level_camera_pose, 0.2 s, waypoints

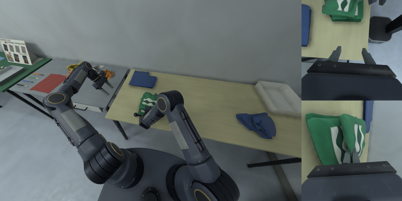R -13 744 490, 11 49 86, 6 -87 49, 5. L -331 593 561, 49 87 -10, -21 0 -98, 66. Base. Head 12 52. Camera 825, 0 79 61, 100 0 0
R497686373511549586506413549005 L417648390549587490479500402066 B500500500 E500500

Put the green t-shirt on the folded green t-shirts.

R497686372511549587506413548000
